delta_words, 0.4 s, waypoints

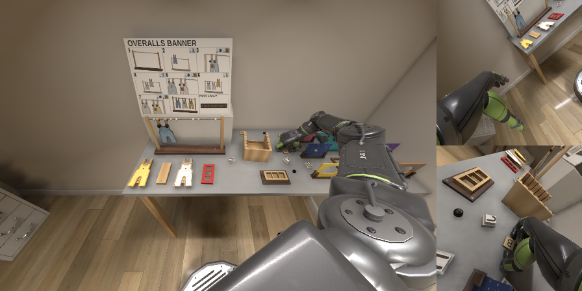R 353 567 533, 0 100 -1, -100 0 1, 21, tips 17 22 106, 17 71 107, 7 44 74, -10 40 66, -21 39 60. L -571 322 -54, 1 100 1, -11 1 -99, 96, tips 15 12 123, 21 -106 124, 4 -106 125, -13 -107 122, -28 -104 102. Base. Head -30 44. Camera 562, 0 69 72, 100 0 0

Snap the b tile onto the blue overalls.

R right 1 up 1 near 1 tipright 1 close 9t500506498i501494499m500500498r500500498l500500498 L right 0 B500500500
